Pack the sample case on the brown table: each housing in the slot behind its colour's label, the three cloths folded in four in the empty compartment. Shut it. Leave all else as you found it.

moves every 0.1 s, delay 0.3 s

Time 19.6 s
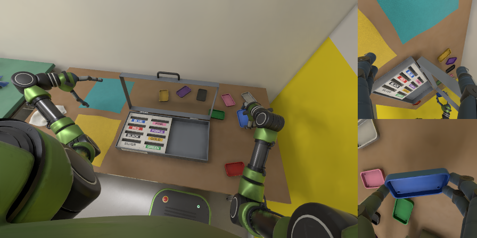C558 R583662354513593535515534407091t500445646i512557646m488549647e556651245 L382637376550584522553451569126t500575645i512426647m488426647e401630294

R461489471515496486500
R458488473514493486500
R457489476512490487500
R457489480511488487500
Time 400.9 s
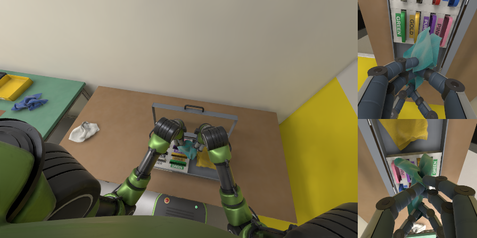C558 R516669319477597500483496402000t500503643i512517645m488509650e548652229 L498669322521597491519505598000t500505644i512494644m488495648e434652247

B497464500
L497500499500500499500 B497470500
B498477500
L498499499 B499485500
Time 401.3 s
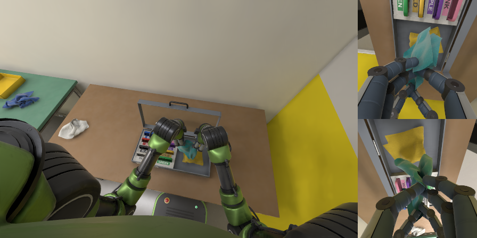C558 R515669319477597500483496402000t500503643i512517645m488509650e551652229 L497669322521597491519505598000t500505644i512494644m488495648e437652246

B499492500
hold
hold
hold
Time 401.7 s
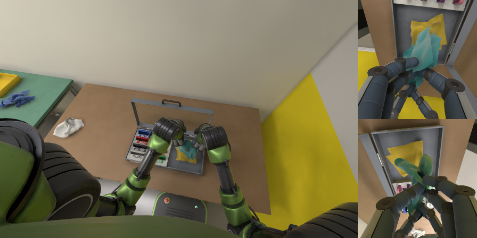C558 R515669319477597500483496402000t500503643i512517645m488509650e550652229 L497669322521597491519505598000t500505644i512494644m488495648e436652246

hold
hold
hold
hold
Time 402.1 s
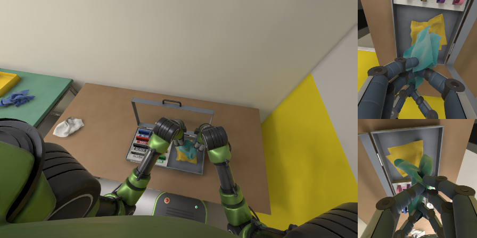C558 R516669319478597500483496402000t500503643i512517645m488509650e552652228 L498669322522597491519505598000t500505644i512494644m488495648e439652246

hold
hold
R500501502501500500500 L500501502501500500500
R501502504502500500500 L501502504502500500500
